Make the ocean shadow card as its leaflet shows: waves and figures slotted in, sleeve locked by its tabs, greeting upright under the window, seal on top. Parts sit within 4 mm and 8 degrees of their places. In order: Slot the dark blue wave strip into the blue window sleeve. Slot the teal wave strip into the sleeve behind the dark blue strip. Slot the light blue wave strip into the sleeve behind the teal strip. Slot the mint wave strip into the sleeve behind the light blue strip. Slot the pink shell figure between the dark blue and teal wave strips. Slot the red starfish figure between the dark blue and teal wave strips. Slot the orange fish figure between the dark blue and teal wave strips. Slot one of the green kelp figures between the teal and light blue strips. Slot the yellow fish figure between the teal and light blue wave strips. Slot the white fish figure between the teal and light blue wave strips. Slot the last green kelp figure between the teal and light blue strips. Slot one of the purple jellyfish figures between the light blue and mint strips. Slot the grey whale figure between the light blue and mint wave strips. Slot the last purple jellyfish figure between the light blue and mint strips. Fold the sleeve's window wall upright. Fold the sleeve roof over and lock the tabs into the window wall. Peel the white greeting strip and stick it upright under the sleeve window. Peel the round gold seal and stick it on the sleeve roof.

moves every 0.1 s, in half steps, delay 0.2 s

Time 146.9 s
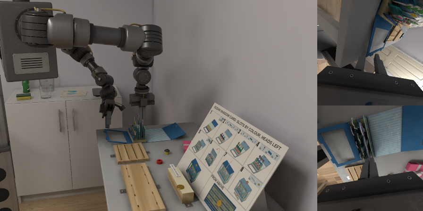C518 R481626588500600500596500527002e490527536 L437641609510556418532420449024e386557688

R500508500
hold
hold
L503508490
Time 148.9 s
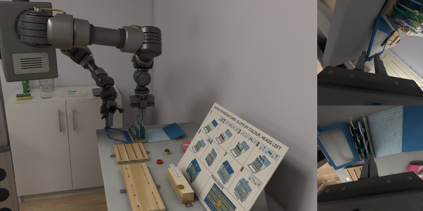C518 R481628589500600500596500527002e490528537 L439640605513555418549424457025e387560686

L516484503494480525500
L518484505494480525500
L520486504496480524500
L520488504496480524500
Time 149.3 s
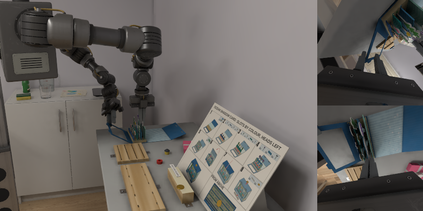C518 R481628588500600500596500527002e490528537 L442637606514555418567433467025e386560686

L520488502494480525500
L520490502494480525500
L522490504496480522500e506496498
L520492504496480524500e506494498
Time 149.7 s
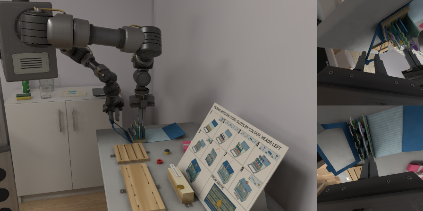C518 R481628588500600500596500527002e490528537 L446634607516555418582446480025e386560686

L522492504496480524500
L522494504494480525500
L522494504494480523500
L523496506496480524500
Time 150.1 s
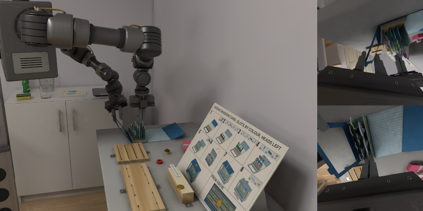C518 R481628588500600500596500527002e490528537 L450632608519555419592461494025e387559686

L523498506496480524500
L524498504496480524500
L522500504496480524500
L523500506496482522500
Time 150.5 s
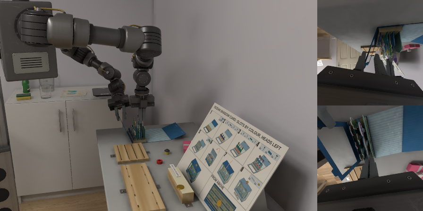C518 R481628588500600500596500527002e490528537 L455631609521556420597477509025e388560685

L521502506496482520500
L516502503497486516500
L512502501497490512500
hold
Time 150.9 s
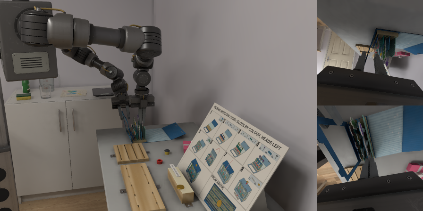C518 R481628588500600500596500527002e490528537 L459631610522557421597494523025e390561683

hold
hold
hold
L500500502500500500476
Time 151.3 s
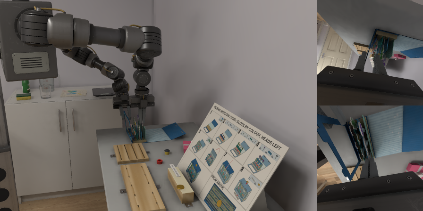C518 R481628588500600500596500527002e490528537 L461631610523557421596500527025e391561682

hold
hold
hold
hold
hold
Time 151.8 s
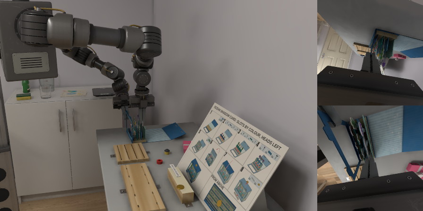C518 R481628588500600500596500527002e490528537 L460631610523557421596500527002e391561682

hold
R500504500
hold
hold
R500500500
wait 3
R502500500500500500522
hold
R500500500
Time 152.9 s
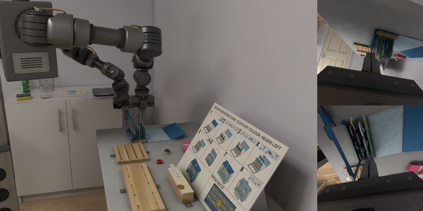C518 R481628588500600500596500527002e490528537 L461631610523557421596500527002e391561682

hold
R500492500
R500470500
R506456500504506502500
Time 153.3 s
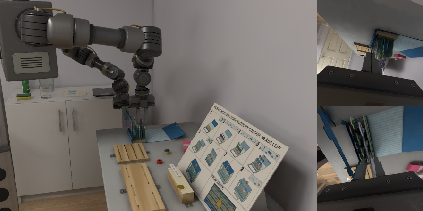C518 R481628588500600500596500527024e490528537 L461631610523557421596500527002e391561682

R520462500511522507500
R534480501515538515500
R542502501519546517500
R544518500519546517500
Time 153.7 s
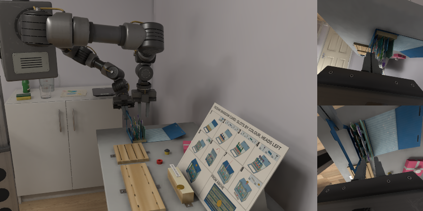C518 R483620589497600505598502517024e492524533 L461631610523557421596500527002e391561682

R546524502519548517500
R544520504522548518500
R544520502522548518500e504536444
R548520502521548516500e500536446
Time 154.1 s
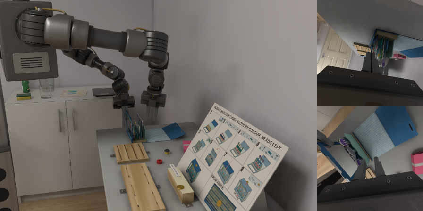C518 R493624589489597521598514484024e495530520 L461631610523557421596500527002e391561682

R548520504521548516500e496540450
R546520502521546516500e494542454
R548520502521546516500e491542457
R548520502521548516500e489542461
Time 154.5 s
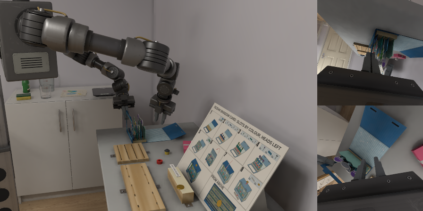C518 R503628590488591539584531456024e495538509 L461631610523557421596500527002e391561682

R550520502519548517500
R550520502519548517500
R550518502521548516500
R550520502521548516500
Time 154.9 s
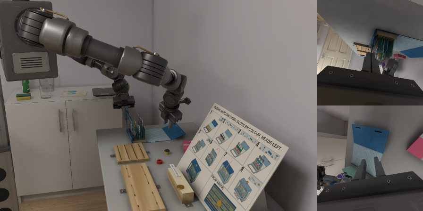C518 R513632590493583555561547436024e492547502 L461631610523557421596500527002e391561682

R552520500521548516500
R550520502521548516500
R550520502519548515500
R545524510517540513500
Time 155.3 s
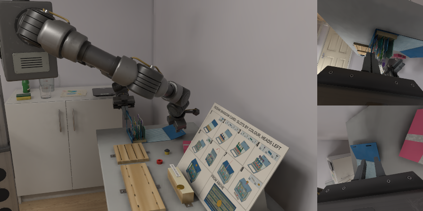C518 R524636590505574568530563429024e488556497 L461631610523557421596500527002e391561682

R536532523513526509500
R523536532506514504500
R513530531
R506520524500502500500
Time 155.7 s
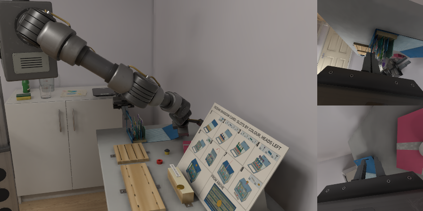C518 R532642593516567573507573432024e484565500 L461631610523557421596500527002e391561682

hold
R500500502500500498500
R498492498502500494500
R494488498503498492500
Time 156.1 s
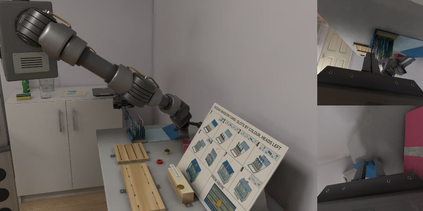C518 R533645597517567572505573432024e482567509 L461631610523557421596500527002e391561682

R494484500505498490500
R492478501507496485500e501502464
R488472501512494479500e498504454
R486466499516492473500 L500502500
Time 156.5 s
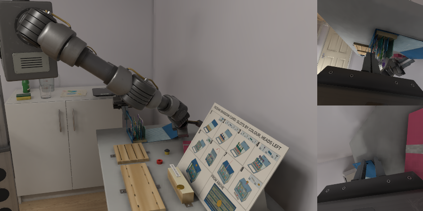C518 R533643597521564574511574434024e482568505 L461631610523557421596500527002e391561682

R484464497516490471500
R482460497516488471500
R480462498518486470500
R480464496518484470500
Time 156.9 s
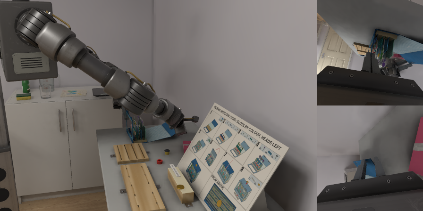C518 R530636597527551581529576442024e481569495 L461631610523557421596500527002e391561682

R480466496516484471500
R478468496516484471500
R475470494516482471500
R475472494514480471500
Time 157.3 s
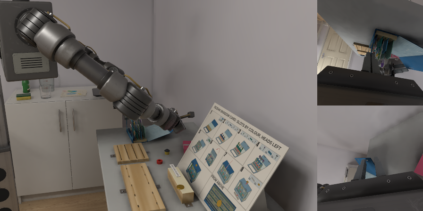C518 R526628596527536589551573455024e479571487 L461631610523557421596500527002e391561682

R475474494512480473500
R475474494512478473500
R475476494512478473500
R473476494510478473500e506490496
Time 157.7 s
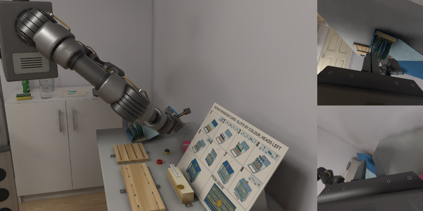C518 R521622594520522595571564470024e477572483 L461631610523557421596500527002e391561682

R473478494508478473500e510486495
R473478492508476473500
R471482492506476473500
R473482492504476474500
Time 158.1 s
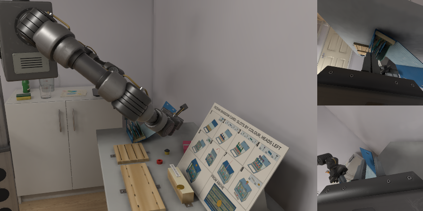C518 R515617593508513599586550487024e478570482 L461631610523557421596500527002e391561682

R471484492504476474500
R471484492502474474500
R471486492500474472500
R471488492498474474500
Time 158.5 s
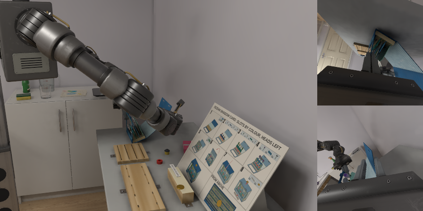C518 R509614591493510599595532504024e480567481 L461631610522557421596500527002e391561682

R469490492498476474500
R473490492496478476500
R479494494497482482500
R486496497497488488500
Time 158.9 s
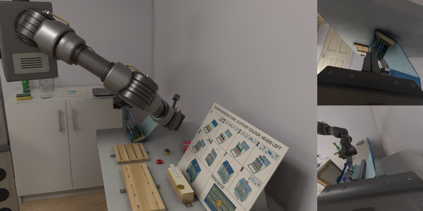C518 R503611589478514596597514521024e484560481 L461631610522557421596500527002e391561682

R492498499
R498500500500498498500
hold
hold
